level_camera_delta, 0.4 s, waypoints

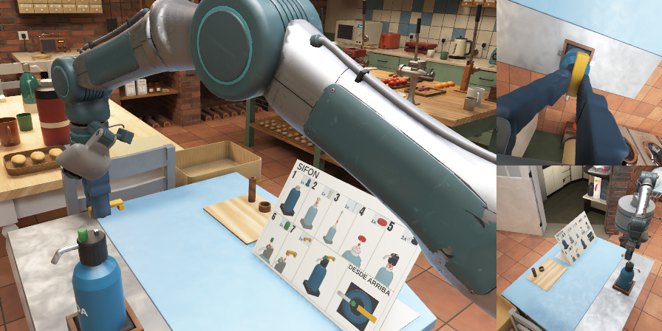R -269 387 661, 0 100 0, 59 0 -81, 15. Base. Camera 1496, 1 40 92, 100 -3 0

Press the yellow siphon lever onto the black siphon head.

R499530500500501500494 B499500500
